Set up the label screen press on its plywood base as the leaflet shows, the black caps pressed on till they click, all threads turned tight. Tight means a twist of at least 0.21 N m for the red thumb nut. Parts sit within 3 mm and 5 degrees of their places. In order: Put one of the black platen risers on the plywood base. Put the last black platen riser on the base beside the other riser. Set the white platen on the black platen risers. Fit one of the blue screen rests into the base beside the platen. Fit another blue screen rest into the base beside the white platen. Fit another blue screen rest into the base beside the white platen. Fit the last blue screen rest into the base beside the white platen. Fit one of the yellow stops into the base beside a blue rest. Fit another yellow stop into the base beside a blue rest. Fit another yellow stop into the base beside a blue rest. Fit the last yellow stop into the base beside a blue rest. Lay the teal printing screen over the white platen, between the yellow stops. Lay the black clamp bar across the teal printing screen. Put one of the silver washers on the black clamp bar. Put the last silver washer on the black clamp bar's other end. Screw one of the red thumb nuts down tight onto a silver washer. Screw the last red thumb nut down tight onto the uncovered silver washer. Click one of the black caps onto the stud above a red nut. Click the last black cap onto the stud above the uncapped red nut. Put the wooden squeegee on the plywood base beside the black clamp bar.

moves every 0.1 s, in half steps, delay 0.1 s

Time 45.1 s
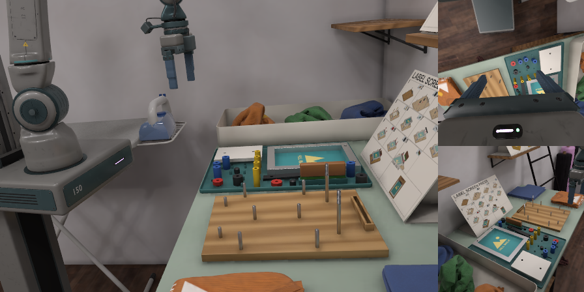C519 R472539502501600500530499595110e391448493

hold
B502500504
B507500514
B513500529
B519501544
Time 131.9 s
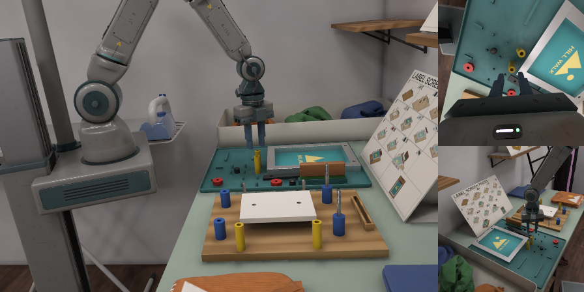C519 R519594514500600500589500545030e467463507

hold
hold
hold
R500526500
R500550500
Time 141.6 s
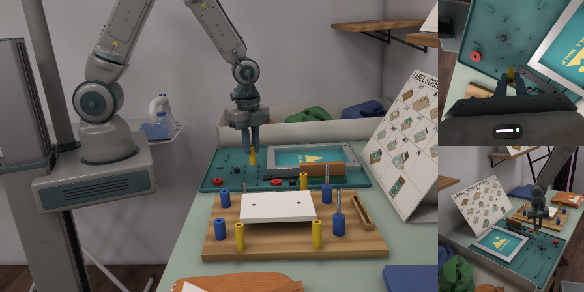C519 R515593500501600501589499545016e464461498

R472476393
R476480409
R481484428
R487496446
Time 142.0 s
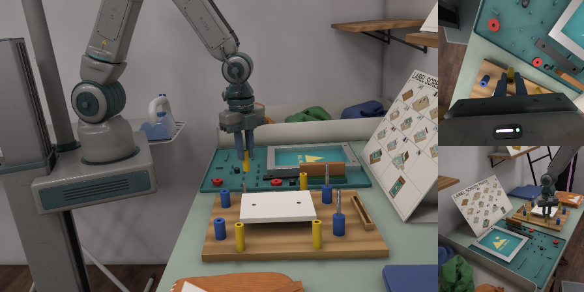C519 R509587476501600500589499545016e457458488

R492506464
R496512480
R498512493
R498508499
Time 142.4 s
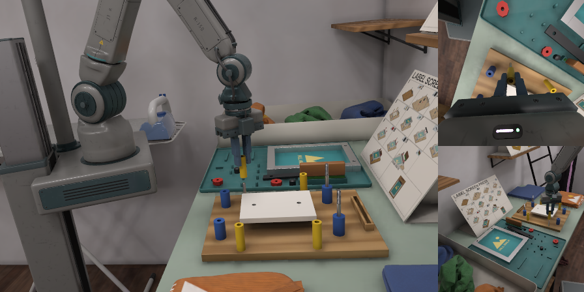C519 R507588468501600500589499546016e457458484

R500504500
hold
hold
hold
R500508500
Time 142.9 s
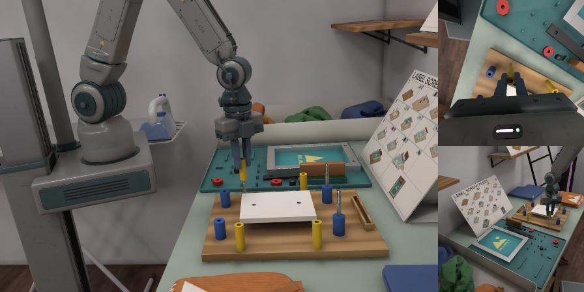C519 R507589468501600500589499546016e458459484

R499514502
R499518502
R500522500
R500536500
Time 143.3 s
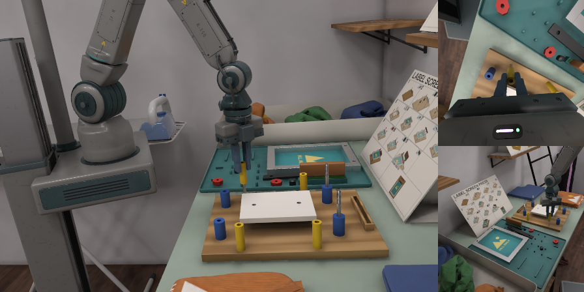C519 R506592468501600500589499546016e459460483

R500548500
R500542500
R500528500
R500512500
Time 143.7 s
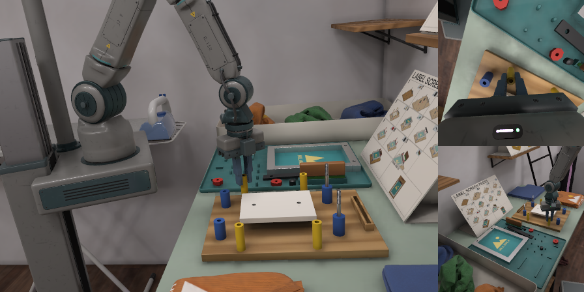C519 R506601468500600500589500545016e466464481

hold
hold
R500500500500498500511
hold
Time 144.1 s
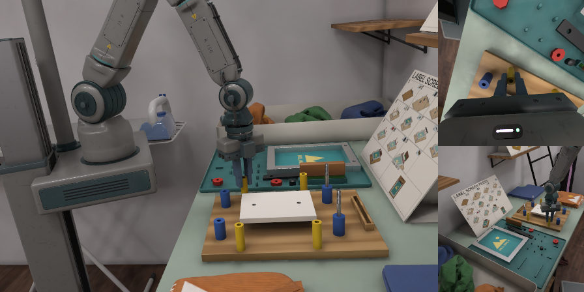C519 R506602468501600500589500546021e467465481

hold
hold
R500484500
R502456501
R518448513498504499509
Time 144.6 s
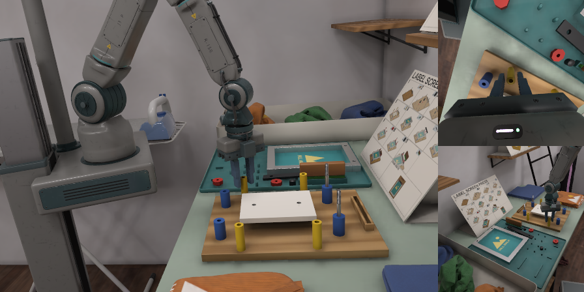C519 R506601468500600500589500546027e466464481

R547464531500510500500
R575488548500516500500
R592504559500518500500e549526529
R599508566500520500500
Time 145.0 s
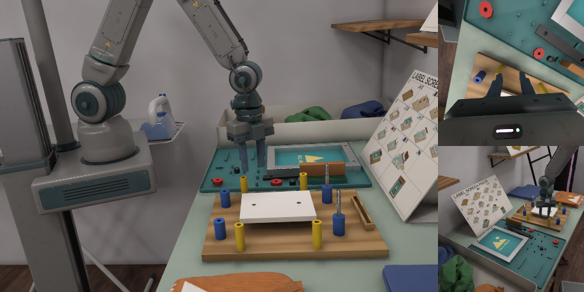C519 R516593474501600500592499540036e465463487

R601508567500520500500
R601510567500520500500
R601510567501520498500
R601510567501520498500
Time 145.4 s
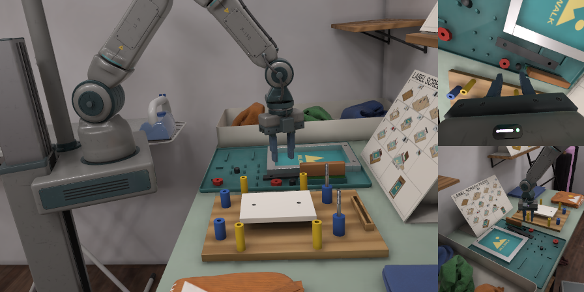C519 R538595488500600500597500526036e478471495

R602510566500520500500
R601510567498520499500
R600510564500520497500
R599508566501520498500
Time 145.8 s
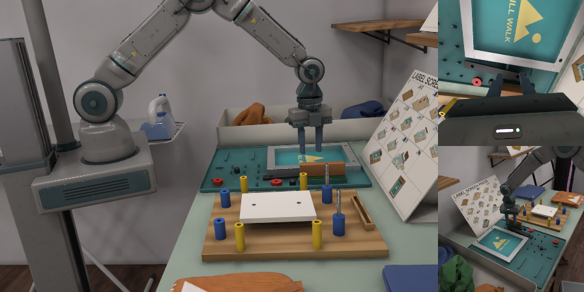C519 R560597503500600500599500511036e490484505

R602508566501520498500
R597510562500518497500
R586508554500516497500
R572508545500514500500
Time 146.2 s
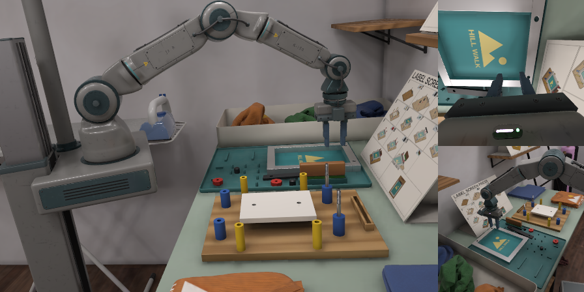C519 R581599518500600500600500496036e501504513

R552516532501510498500
R532524518500506497500
R516516506
R504508501
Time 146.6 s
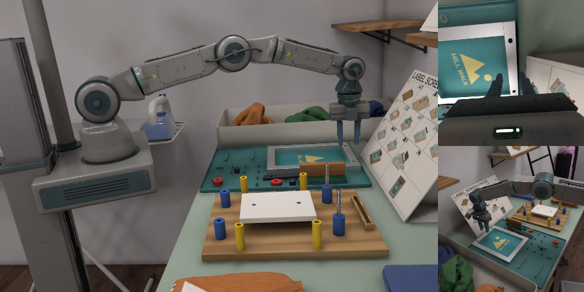C519 R593603525501600500599499488036e507525516

hold
hold
R500500500
hold
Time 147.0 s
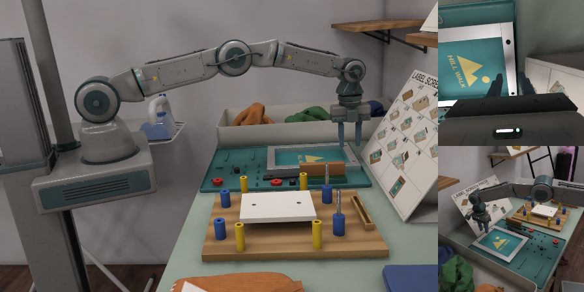C519 R593604526501600500599499488036e507527516

R500504500
R501520498
R500536497502502501500
R498536499
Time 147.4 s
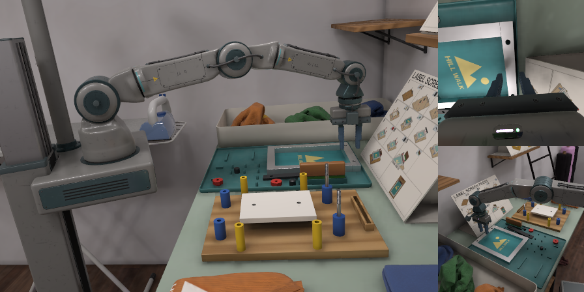C519 R593607526501600500599499488036e507528516

R500524500500500500500
R502512501
R500506500
R500504500
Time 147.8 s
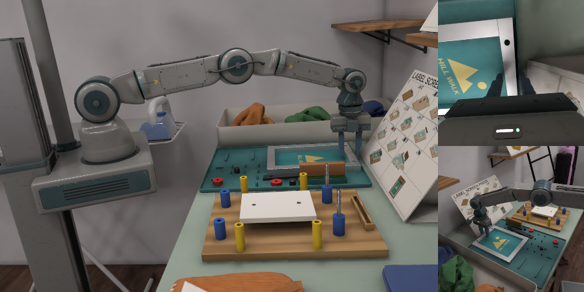C519 R593612525501600500599499487036e508532515

hold
hold
R500498500500500500464
hold
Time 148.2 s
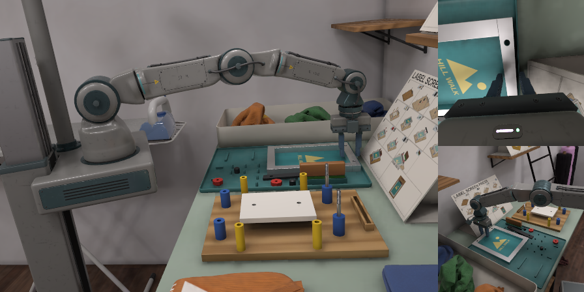C519 R593612526501600500599499487036e508532515

R500500500
hold
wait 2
R500472500
R498438499
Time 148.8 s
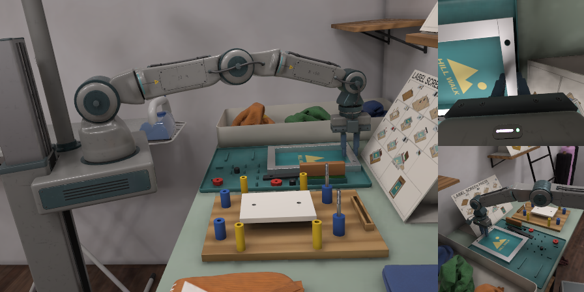C519 R593612526501600500599499487023e508533515

R496400499
R492382491
R484384467
R471400440
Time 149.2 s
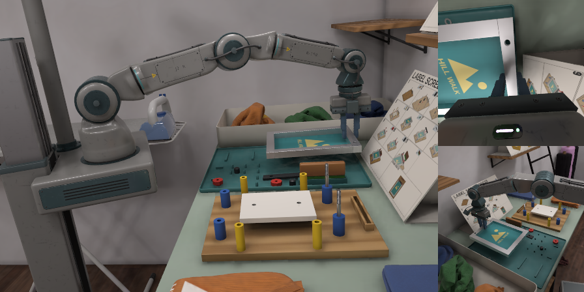C519 R593594525502600500599498487023e506520515

R459434413502498504500
R451468395e470420447
R447488387500500506500e471434442
R446492386e472446444
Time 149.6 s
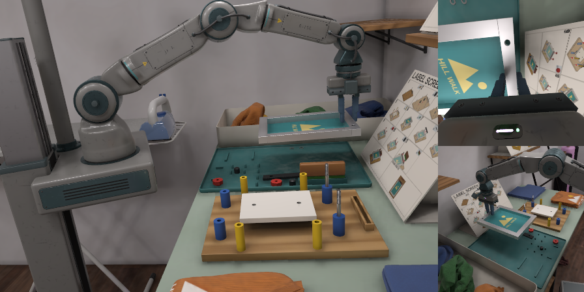C519 R586579507501600500599499488023e499499507

R447494387500500506500
R449496386
R447496384500498506500
R447494384
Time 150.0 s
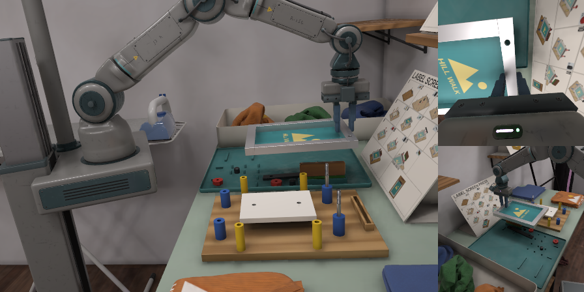C519 R575578482500600500599500489023e493488495

R446494386
R447496387
R451496393500500506500
R454496401
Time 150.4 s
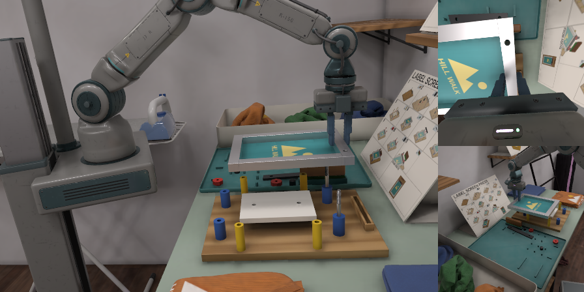C519 R563578456500600500599500490023e488483484

R464496417
R469498435
R479504455
R485512471
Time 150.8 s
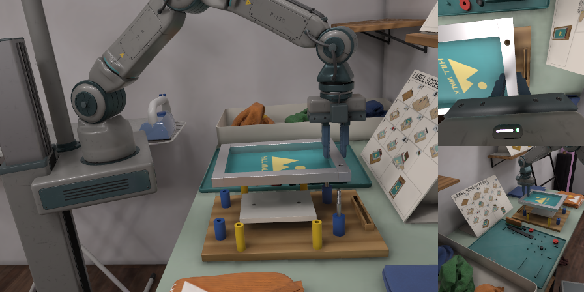C519 R555577438498600500599502490023e485482475

R493514486
R495512496499500504500
R497506500
hold
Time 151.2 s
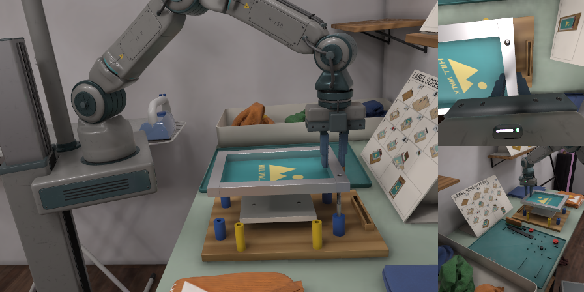C519 R553580434498600500599502490023e485484473

R500498500502500504500
hold
hold
hold
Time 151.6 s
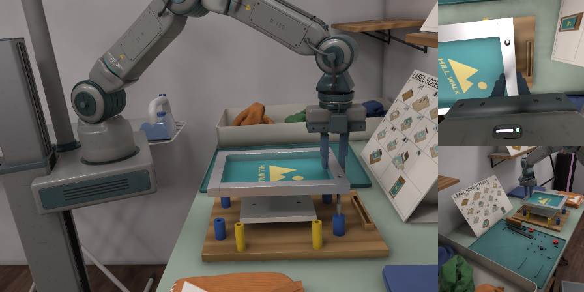C519 R553581434497600500599503490023e486484472

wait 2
R496502502
R495508503
R496512502
R499516502
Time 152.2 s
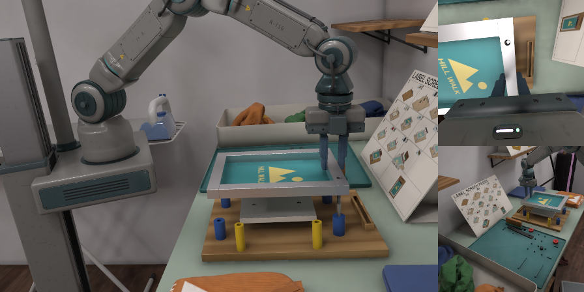C519 R553582434497600500599503490023e485484472

R499522502
R497526500
R498526499
R498524499
